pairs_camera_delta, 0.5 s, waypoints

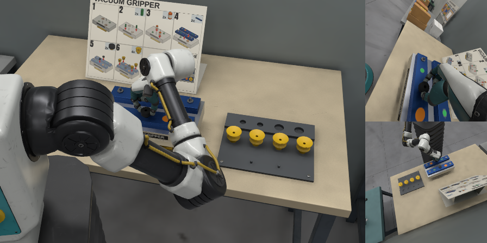R -106 -32 1220, 1 73 69, -84 -37 40, 12, tips 10 28 124, 18 65 125, 6 45 63, -10 42 56, -22 41 51. Base. Camera 938, -1 -73 -68

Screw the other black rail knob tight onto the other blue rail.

position x=+0 y=-1 z=-1 rotation rx=-0.3 ry=+9.9 rz=+9.8 grip=-12 thumb thumb_x=+17 thumb_y=+32 thumb_z=-13 index index_x=+2 index_y=-25 index_z=-10 middle middle_x=+0 middle_y=+0 middle_z=+0 ring ring_x=+0 ring_y=+0 ring_z=+0 little little_x=+0 little_y=+1 little_z=-1 | base forward=+0 left=+0 turn_left=+0.0
